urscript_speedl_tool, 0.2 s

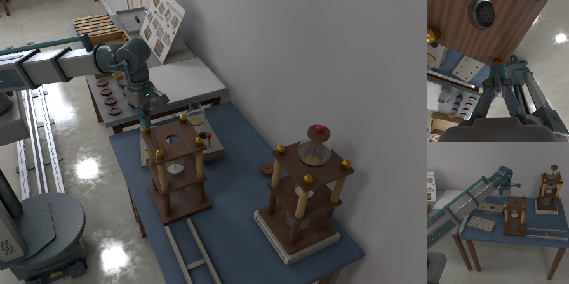R -213 680 854, 0 100 0, -57 0 -82, 0. Camera 1011, 0 67 75, 100 1 0

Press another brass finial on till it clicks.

speedl(in_tool([-0.001, -0.003, 0.043, 0.00, 0.00, 0.00]), a=5)
rq_move(255)
